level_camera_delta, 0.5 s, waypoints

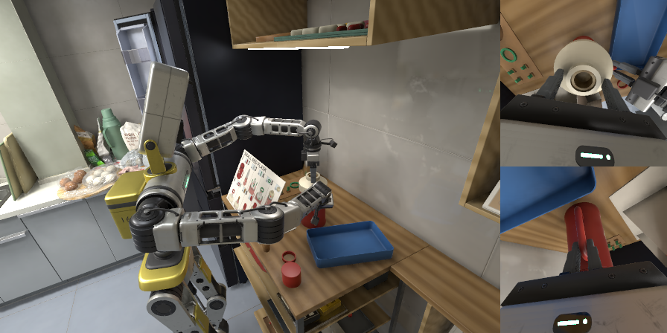R 195 668 863, 6 79 61, -99 0 10, 14. L 204 561 951, 0 100 0, -16 0 -99, 72. Base. Camera 1630, -5 46 89, 99 12 0

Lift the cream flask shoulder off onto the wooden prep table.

R500500500500500499488 L500501500500500500475 B500500500
